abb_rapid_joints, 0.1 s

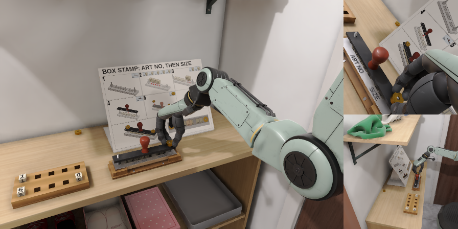R joints -19 6 94 19 -69 -32, 544 244 66, -1 0 -100, 66 75 0, 15, tips 18 39 148, 31 74 150, 7 72 148, -13 52 67. Torso joints 757. Camera -139 291 508, 89 -6 -45, -6 -100 3
MoveAbsJ [-19.1,6.1,94.4,18.8,-68.7,-31.6], vmax, fine, tool0;
g_MoveTo 14.8;
Set_thumb [18.3,39.3,148.3];
Set_index [30.9,74.2,149.9];
Set_middle [7.3,72.1,148.5];
Set_ring [-13.4,52.1,66.7];
Set_torso [756.6];

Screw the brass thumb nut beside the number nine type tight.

MoveAbsJ [-19.8,5.4,95.1,16.5,-67.3,-27.4], vmax, fine, tool0;
g_MoveTo 0.0;
Set_thumb [23.6,65.8,139.0];
Set_index [28.5,60.7,145.4];
Set_middle [7.0,60.4,143.5];
Set_ring [-13.4,52.2,66.6];
